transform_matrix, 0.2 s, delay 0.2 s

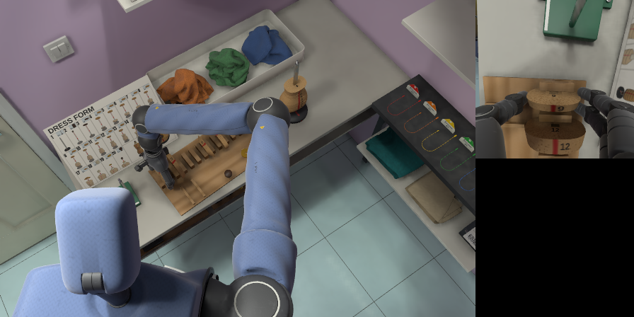R 631 221 56, -4 4 -100, 70 71 0, 85, tips 0 -58 177, 15 51 178, -15 46 178. Base. Camera -58 -271 1668, 44 12 -89, 16 -99 -5
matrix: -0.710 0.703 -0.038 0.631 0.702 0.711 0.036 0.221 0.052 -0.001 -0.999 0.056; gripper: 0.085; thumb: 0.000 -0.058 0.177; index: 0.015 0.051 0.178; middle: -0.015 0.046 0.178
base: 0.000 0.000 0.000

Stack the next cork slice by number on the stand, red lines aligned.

matrix: -0.706 0.707 -0.039 0.633 0.706 0.707 0.041 0.219 0.057 0.001 -0.998 0.105; gripper: 0.070; thumb: 0.000 -0.052 0.177; index: 0.015 0.045 0.178; middle: -0.015 0.043 0.178
